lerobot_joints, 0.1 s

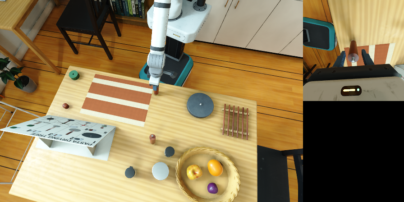R joints -20 36 110 0 34 -87, 534 170 881, 0 0 -100, 96 28 0, 51. Torso joints 518. Base. Camera 924 383 1719, -32 -20 -93, -50 87 -2
{"j1.pos": -19.7, "j2.pos": 36.0, "j3.pos": 110.0, "j4.pos": 0.2, "j5.pos": 34.1, "j6.pos": -86.9, "grip.pos": 46, "t1.pos": 518.4, "forward.pos": 0.0, "left.pos": 0.0, "turn_left.pos": 0.0}

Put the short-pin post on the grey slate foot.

{"j1.pos": -19.7, "j2.pos": 35.9, "j3.pos": 110.0, "j4.pos": 0.2, "j5.pos": 34.3, "j6.pos": -86.9, "grip.pos": 14, "t1.pos": 518.4, "forward.pos": 0.0, "left.pos": 0.0, "turn_left.pos": 0.0}
